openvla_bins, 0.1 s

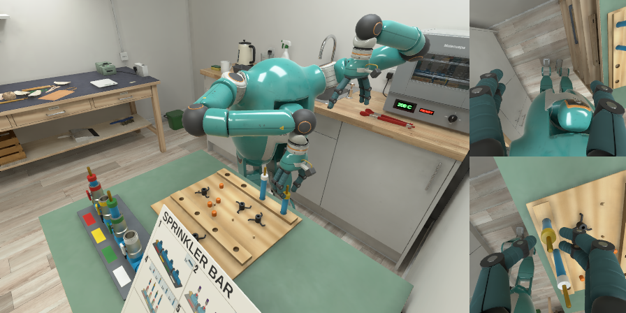R 169 107 801, -6 85 52, -88 20 -44, 34, tips 0 -26 145, 12 25 147, -12 24 147. L 399 -191 882, -2 84 54, -93 18 -31, 126, tips 0 75 145, 12 -74 147, -12 -74 147. Base. Camera 635, 2 -84 -53

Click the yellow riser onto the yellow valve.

128 129 129 128 128 128 39 128 133 128 128 123 128 128 127 128 128 128 128 128 128 128 255 128 128 128 128 128 128 128 128 128 128 128 128
